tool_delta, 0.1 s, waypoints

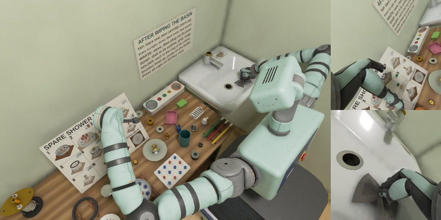R 491 966 978, 0 100 0, -55 0 83, 0, tips 13 33 104, 20 41 105, 5 42 105. L -210 655 423, 0 100 0, 39 0 -92, 81, tips 13 10 103, 18 -89 104, 3 -90 105. Base. Camera 968, -3 80 60, 100 4 0

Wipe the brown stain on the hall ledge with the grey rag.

R500500502501500500500t510549458i490473482m496475480 L500499500500501500500 B500500500
